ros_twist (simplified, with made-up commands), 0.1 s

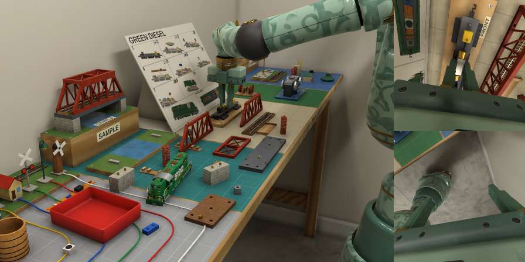R 293 -416 292, 0 0 -100, 0 -100 0, 110. L 550 139 41, 1 -3 -100, -97 -25 0, 14. Base. Camera -207 1180 421, 60 -72 -34, -76 -64 0

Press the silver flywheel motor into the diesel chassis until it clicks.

right_twist: {linear: {x: 0.000, y: 0.000, z: 0.000}, angular: {x: 0.00, y: 0.00, z: 0.00}}
right_gripper: {position: 0.110}
left_twist: {linear: {x: -0.002, y: 0.004, z: 0.049}, angular: {x: 0.00, y: 0.00, z: 0.00}}
left_gripper: {position: 0.000}
cmd_vel: {linear: {x: 0.000, y: 0.000}, angular: {z: 0.00}}
